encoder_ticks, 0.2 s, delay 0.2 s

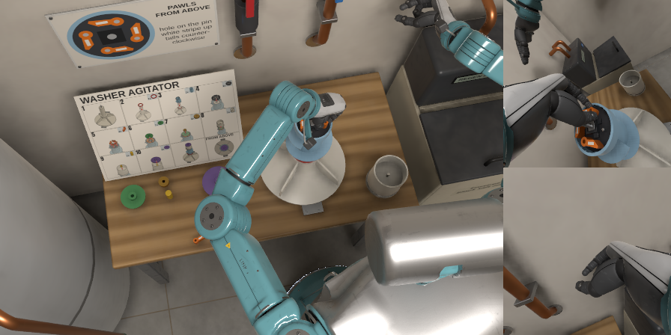R joints 46 73 -23 119 43 -66 114, 569 -378 451, 67 47 -57, 58 -82 0, 7, tips 15 31 124, 15 62 126, 7 44 74. L joints 82 3 -65 78 83 -75 -22, 466 -110 332, 0 0 -100, 1 100 0, 2, tips 15 -36 124, 15 -61 126, 7 -44 69. Torso joints 312. Base. Camera 109 316 1541, 27 -17 -95, -52 -86 0
2572,2873,1788,3404,2532,1303,3339,7,15,31,124,15,62,126,7,44,74,2977,2082,1311,2939,2988,1190,1799,2,15,-36,124,15,-61,126,7,-44,69,312,0,0,2048

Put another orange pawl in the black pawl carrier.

2572,2873,1788,3404,2532,1303,3339,7,15,31,124,16,62,126,7,44,73,2988,2086,1295,2940,2999,1203,1806,3,15,-34,124,15,-62,126,6,-44,69,312,0,0,2048
